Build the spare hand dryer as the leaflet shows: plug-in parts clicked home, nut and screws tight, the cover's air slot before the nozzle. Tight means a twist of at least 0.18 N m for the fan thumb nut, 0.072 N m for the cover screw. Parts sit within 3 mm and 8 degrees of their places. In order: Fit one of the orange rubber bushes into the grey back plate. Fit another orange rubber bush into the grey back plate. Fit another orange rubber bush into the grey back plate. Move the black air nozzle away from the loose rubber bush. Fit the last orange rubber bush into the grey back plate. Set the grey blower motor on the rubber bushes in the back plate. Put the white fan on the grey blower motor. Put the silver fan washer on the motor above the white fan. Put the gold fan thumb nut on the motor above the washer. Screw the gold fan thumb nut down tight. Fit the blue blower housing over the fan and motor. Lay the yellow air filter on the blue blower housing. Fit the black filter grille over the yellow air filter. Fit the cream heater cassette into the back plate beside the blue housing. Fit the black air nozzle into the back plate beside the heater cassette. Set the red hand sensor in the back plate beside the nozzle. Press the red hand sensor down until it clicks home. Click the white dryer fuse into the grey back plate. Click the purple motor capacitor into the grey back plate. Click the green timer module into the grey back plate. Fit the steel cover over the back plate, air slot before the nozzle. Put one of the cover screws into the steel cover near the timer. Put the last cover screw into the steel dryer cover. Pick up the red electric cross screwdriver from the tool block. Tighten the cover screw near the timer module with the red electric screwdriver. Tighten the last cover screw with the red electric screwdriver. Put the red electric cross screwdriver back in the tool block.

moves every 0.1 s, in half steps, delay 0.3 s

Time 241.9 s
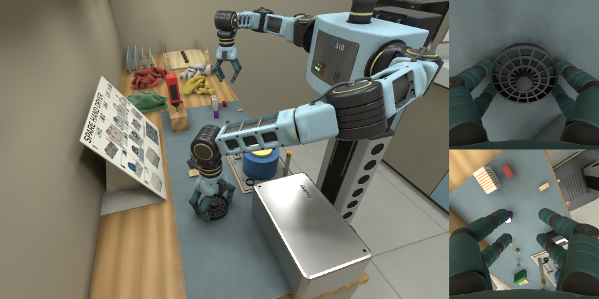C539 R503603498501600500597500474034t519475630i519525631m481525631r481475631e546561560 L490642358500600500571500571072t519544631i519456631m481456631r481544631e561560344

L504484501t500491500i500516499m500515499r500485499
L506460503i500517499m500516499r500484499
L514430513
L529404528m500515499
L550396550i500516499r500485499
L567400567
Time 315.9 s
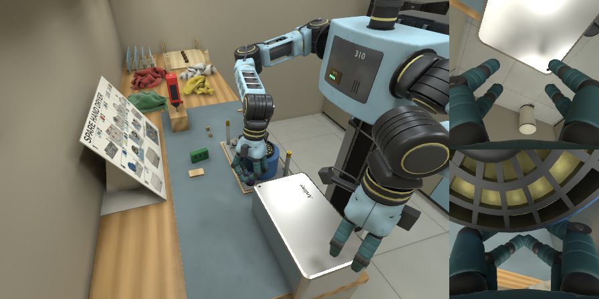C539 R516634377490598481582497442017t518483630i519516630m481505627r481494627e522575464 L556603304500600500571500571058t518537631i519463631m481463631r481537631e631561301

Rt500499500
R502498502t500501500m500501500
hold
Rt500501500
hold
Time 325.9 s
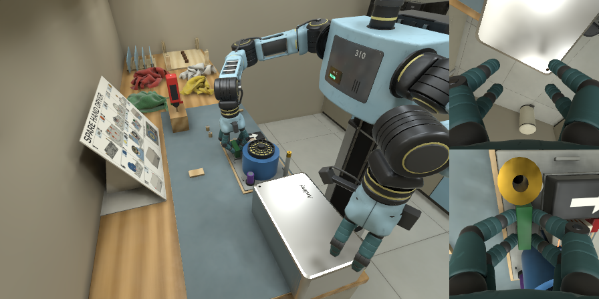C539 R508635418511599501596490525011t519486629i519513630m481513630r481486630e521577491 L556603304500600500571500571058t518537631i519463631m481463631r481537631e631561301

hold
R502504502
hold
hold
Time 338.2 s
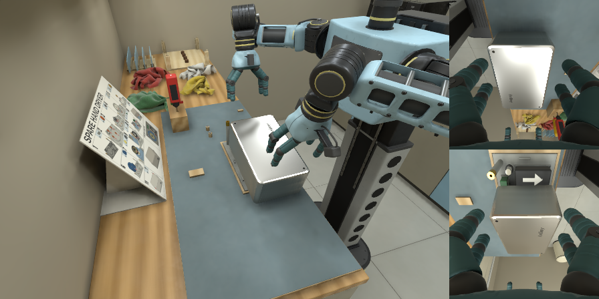C539 R519593430505598480596501527096t519444631i519556631m481556631r481444631e525566512 L540595355489593535404499473092t518555632i519447632m481446632r481553632e613554301

R504540503 L509602498r500501500
L506574499
L504542503
L504518503500500502500
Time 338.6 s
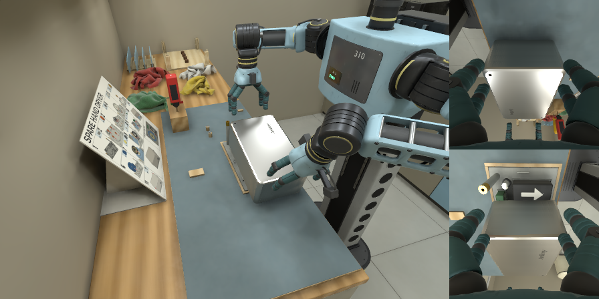C539 R519604430503599489596500528096t519444631i519556631m481556631r481444631e525569510 L542613354487589544404499472095t518556632i519444631m481444631r481556631e619559300

hold
hold
hold
R498512502 L498514498502498500500
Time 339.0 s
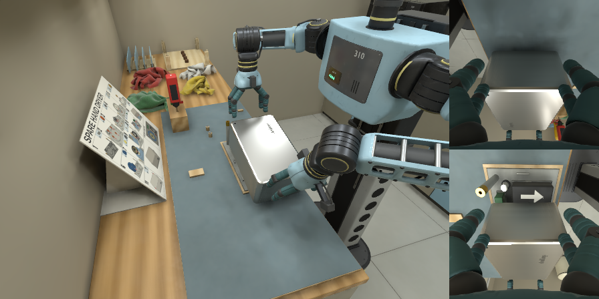C539 R520605430503599489596500528096t519444631i519556631m481556631r481444631e525570510 L542620354486589544404499472095t518556632i519444631m481444631r481556631e620561300

R498526502 L499532496502498498500
R497540504 L498544498
R499540504 L499544504e482500499
R502532498 L498530512
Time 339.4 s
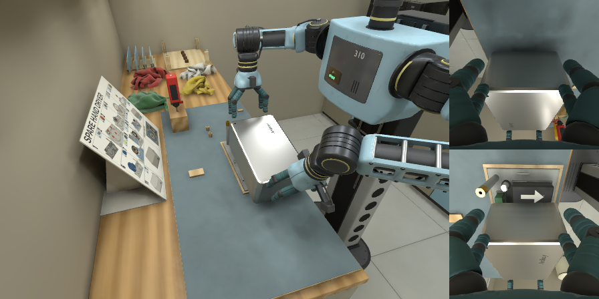C539 R519606430503599489596500528096t519444631i519556631m481556631r481444631e525570510 L542621354486588545404499472095t518556632i519444631m481444631r481556631e620561300

R506518491 L497514518
R507508485 L496502520
R507504485 L496496520
hold
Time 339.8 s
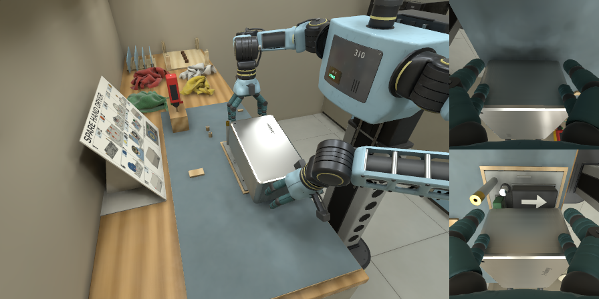C539 R519612430503599489596500528096t519444631i519556631m481556631r481444631e526572511 L541628354487588545404500471095t518556632i519444631m481444631r481556631e618562300

hold
R505500495500500500500m500500501
hold
Rr500500501
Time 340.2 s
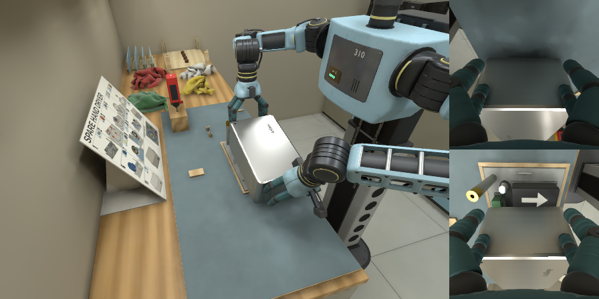C539 R519613429503599489596500528096t519444631i519556631m481556630r481444631e525572510 L541628356487588545404500472095t518556632i519444631m481444631r481557631e616561300

Lr500499500
R505502493
L500496510m500501500
R506502491 Lm500501501r500499501
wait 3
R506496491 L498492512
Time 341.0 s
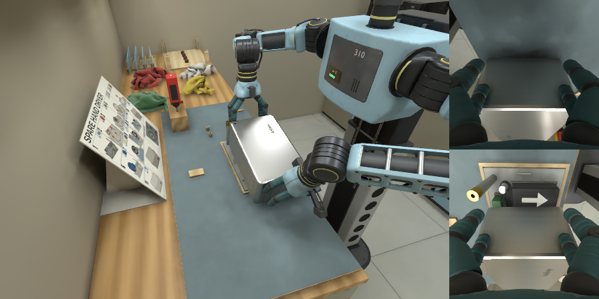C539 R519613429503599490596500528096t519444631i519556631m481556631r481444631e525572509 L541628356487589545404500472095t518556632i519444631m481444631r481557631e616561300

R506490491r500500499 L498484512r500498500
R506480491 L498474512
R506472491 L498466512
R506476491 L498470512
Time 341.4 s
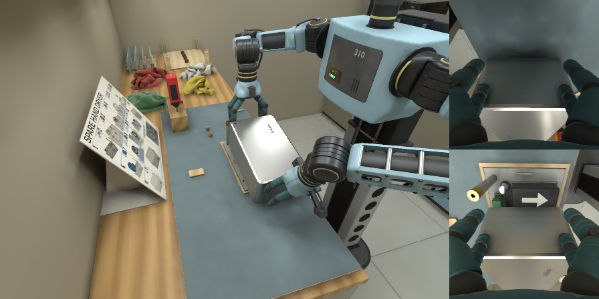C539 R519613429503599490596500528096t519444631i519556631m481556631r481444632e525572509 L541628356487589544404500472095t518556632i519444631m481444631r481557631e616561300

hold
R506492491 Lm500502500
Rm500499500
Rr500500501
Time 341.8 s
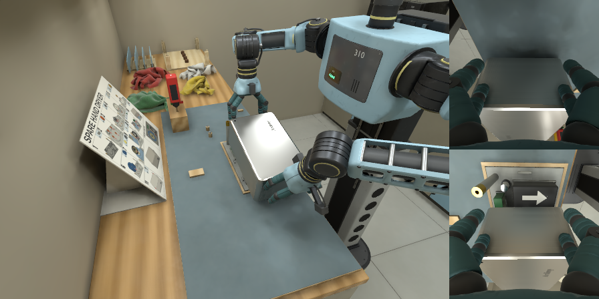C539 R519610429503600490596500528096t519444631i519556631m481556631r481444631e524571508 L541624356487589544404500472095t518556632i519444631m481443631r481556631e616561300

hold
R507498493r500500501 L499492514
R505490495494500499500 L497478514500500500500
R505480497492502499500 L495462515498502500500m500503500
R502468500488502498500m500500499 L490442519494502499500
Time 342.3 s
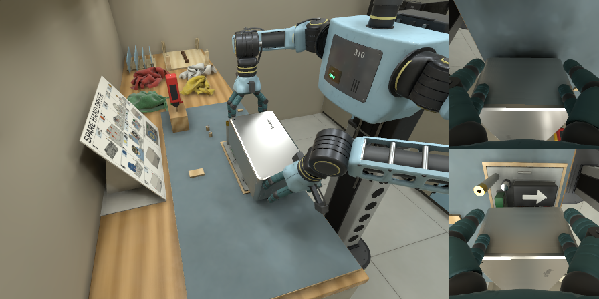C539 R519609428503600491596500528096t519444631i519556631m481556631r481444631e524571508 L541624356487589544404500472095t518556632i519444631m481443631r481556631e616561300

R503462507486502497500 L490428521492502499500
R502456511485502495500 L489418524490502498500
R501456514483502495500 L489412528489502496500m500503501r500498501e458464506
R499454518483502495500r500501500 L489412535487502495500e454458508
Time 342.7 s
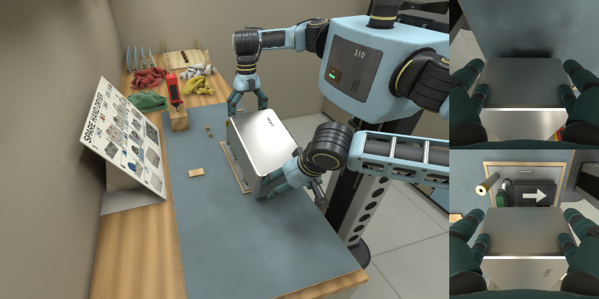C539 R519606429503599488596500528096t519444631i519556631m481556631r481444631e524570510 L540620356488590543404500472095t518556632i519444631m481444631r481556631e616560300

R498456522483502495500m500501501 L489414539487502495500
R497460528485500495500 L489422547488500498500
R496466532487500495500r500501499 L488432553490500498500m500503501
R495474538488500498500 L487448559494500499500
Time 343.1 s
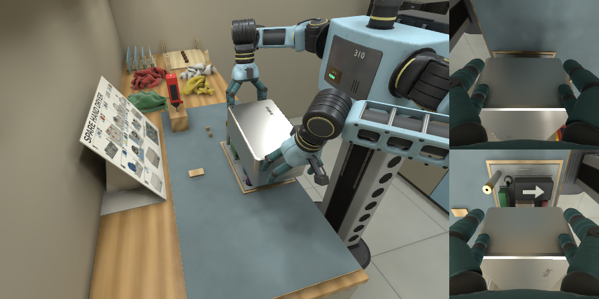C539 R518600432505598481596500526096t519444631i519556631m481556630r481443631e527569515 L538607358490593536404500473095t518556632i519444631m481443630r481556631e611555301

R492482541490500498500 L486462563
R492490541 L486480565500500500500m500504501
R493496539 L486490563
R497500526 L491496549
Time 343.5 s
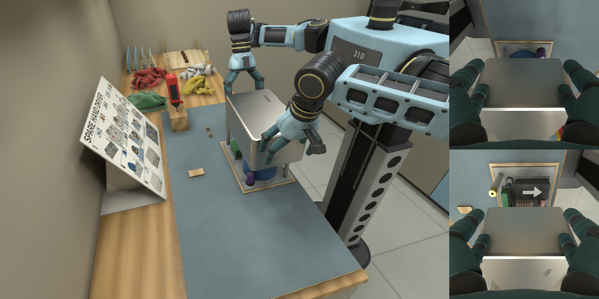C539 R516594438507596474597500526096t519444631i519556631m481556631r481444631e531568522 L537596364492595529404500474095t518556632i519444631m481443631r481556631e603549303

R502500511r500500501 Lm500504501r500498500
hold
Rm500499500 L500498512
hold
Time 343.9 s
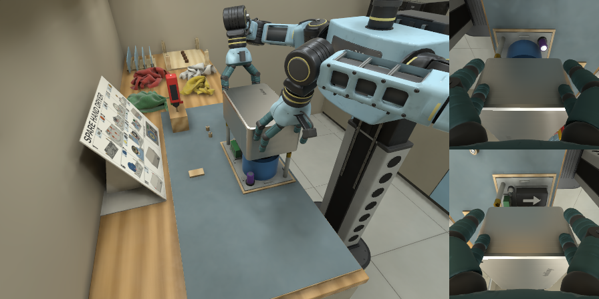C539 R514593446508596472597500526096t519444631i519556631m481557631r481444630e536567528 L534594372493596528403500474095t518556632i519444631m481444631r481556631e596546306

hold
R506478489 L500476510
R506458487 L500456510
R506440487 L500438508e496474509
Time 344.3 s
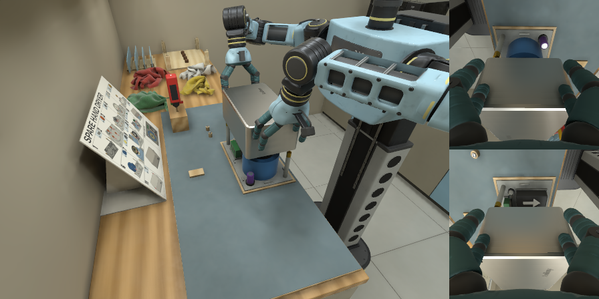C539 R514594447507596473597500526096t519444631i519556631m481556631r481444631e537567529 L534594373493596528403500474095t518556632i519444631m481444631r481557631e595546306

R508436487e481480480 L500434510502500502500
R508452489e486482485 L502450511
hold
R508488489 Lr500497500
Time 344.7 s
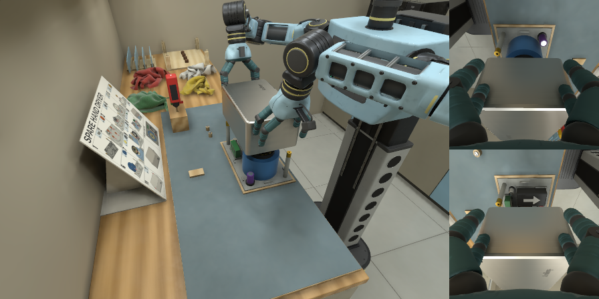C539 R514589447507596473597500526096t519444631i519556631m481556631r481444631e536566528 L534590373493596528403500474095t518556632i519444631m481444631r481557631e595545306

L500494510m500504502r500497501
hold
Rm500501500 Lr500497501
R508508489 L502506513m500504501
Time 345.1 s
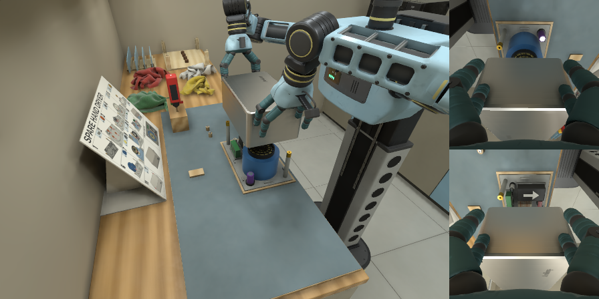C539 R514583447507596473596500526096t519444631i519556631m481556631r481444631e534563527 L534584373493596528403500474095t518556632i519444631m481444631r481557631e596542307

R508530489 L502528513
R508556489 L502554511
R506582487 L502580511m500504500
R506598489 L500596510
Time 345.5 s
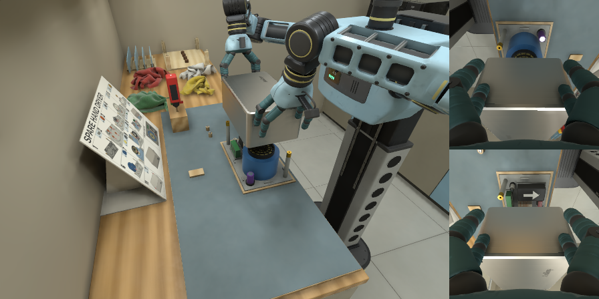C539 R514584447507596473596501526096t519444631i519556631m481556631r481444631e534563527 L534584373493596528403500474095t518556632i519444631m481444632r481556631e596542307

R508606489 L502606513
R508608489 L502608513
R508608489 L502608513
R510598490496500501500 L502598513499500504500r500496500e486526499
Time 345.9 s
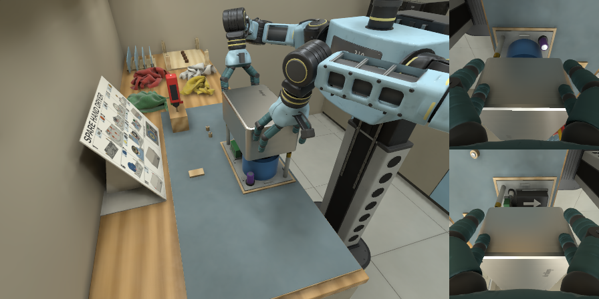C539 R514597447507596473596500526096t519444631i519556631m481556631r481444631e537567529 L534597372493596528404500474095t518556632i519444631m481444631r481557631e596546306

R511584494493500503500 L505580515499500506500r500496501e483518505
R513560494 L505552517
R511534494493500503500 L505526517
Rm500500501
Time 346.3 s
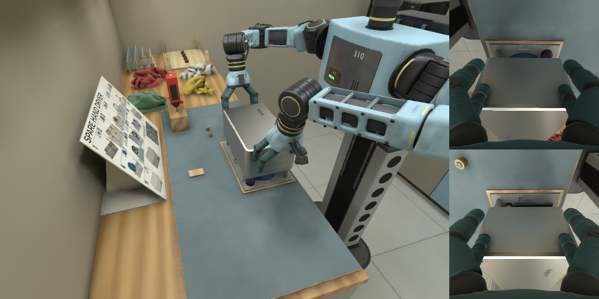C539 R514614447507596472596501526096t519444631i519556631m481556631r481444631e540572531 L534615373493596528404500474095t518556632i519444631m481444631r481556631e594552305

hold
L500498510502500502500r500496501
Rm500499500
hold
